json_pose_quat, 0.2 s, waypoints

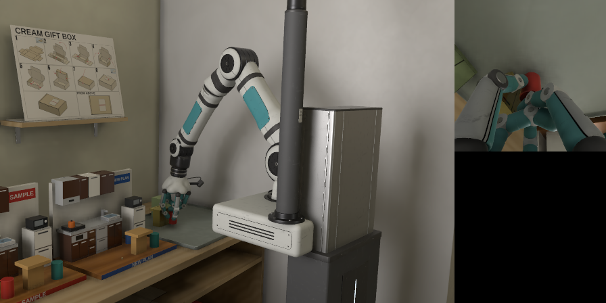R 591 -27 54, 12 4 -99, -35 94 -1, 25, tips 0 -19 147, -13 4 121, 13 17 149, -12 17 148, 20 7 93. Base. Camera -687 1110 534, 66 -74 -14, -74 -67 3
{"arm": {"position": [0.591, -0.027, 0.054], "rotation": [0.061, -0.177, 0.982, 0.008], "gripper": 0.025, "thumb": [0.000, -0.019, 0.147], "index": [-0.013, 0.004, 0.121], "middle": [0.013, 0.017, 0.149], "ring": [-0.012, 0.017, 0.148], "little": [0.020, 0.007, 0.093]}, "base": [0.000, 0.000, 0.000]}

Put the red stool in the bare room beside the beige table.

{"arm": {"position": [0.585, -0.016, 0.075], "rotation": [0.062, -0.155, 0.986, 0.011], "gripper": 0.010, "thumb": [0.000, -0.004, 0.138], "index": [-0.015, 0.005, 0.119], "middle": [0.001, 0.007, 0.141], "ring": [0.000, 0.007, 0.141], "little": [0.020, 0.007, 0.094]}}
